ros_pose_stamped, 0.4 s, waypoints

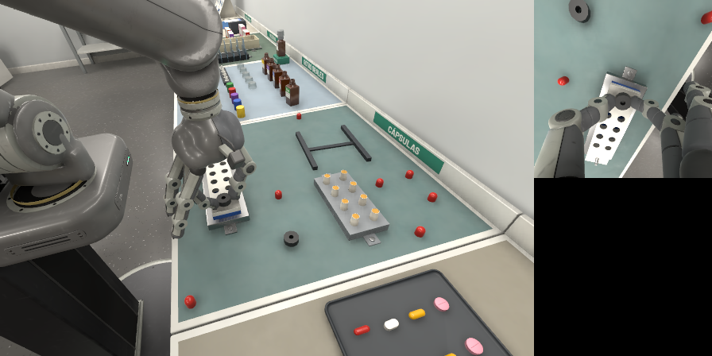R 360 -98 61, 0 0 -100, -96 -27 0, 20, tips 0 -23 175, 30 101 174, 0 20 178, -30 95 176. Base. Camera 361 -472 407, 18 74 -65, 96 -28 -6
pose: {position: {x: 0.3596, y: -0.0976, z: 0.0611}, orientation: {x: 0.797, y: -0.603, z: 0.001, w: 0.001}}
gripper: {position: 0.0202}
thumb: {thumb_x: 0.0000, thumb_y: -0.0232, thumb_z: 0.1752}
index: {index_x: 0.0303, index_y: 0.1008, index_z: 0.1742}
middle: {middle_x: 0.0000, middle_y: 0.0204, middle_z: 0.1776}
ring: {ring_x: -0.0303, ring_y: 0.0945, ring_z: 0.1762}
base: {forward: 0.0000, left: 0.0000, turn_left: 0.000}

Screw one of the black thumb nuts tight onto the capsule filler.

pose: {position: {x: 0.3593, y: -0.0967, z: 0.0633}, orientation: {x: 0.863, y: -0.505, z: 0.000, w: 0.001}}
gripper: {position: 0.0236}
thumb: {thumb_x: 0.0000, thumb_y: -0.0255, thumb_z: 0.1753}
index: {index_x: 0.0303, index_y: 0.1009, index_z: 0.1741}
middle: {middle_x: 0.0000, middle_y: 0.0227, middle_z: 0.1778}
ring: {ring_x: -0.0303, ring_y: 0.0946, ring_z: 0.1762}
base: {forward: 0.0004, left: 0.0000, turn_left: 0.000}
